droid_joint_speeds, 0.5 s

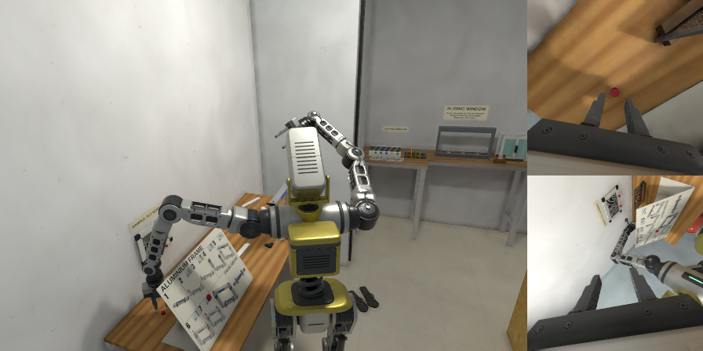R joints 117 8 -79 42 -13 93 60, 423 64 632, -47 81 -34, -28 -51 -82, 50. L joints 5 112 -93 89 -7 23 -68, 51 638 51, 0 0 -100, 28 -96 0, 34. Torso joints 470. Base. Camera -997 162 1061, 92 0 -39, -3 -100 -6

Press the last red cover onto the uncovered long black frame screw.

[0.00, 0.00, 0.00, 0.00, 0.00, 0.00, 0.00, 0.54, 0.01, -0.09, -0.02, -0.05, 0.00, -0.03, 0.00, 0.69, 0.000, 0.000, 0.000, 0.000]
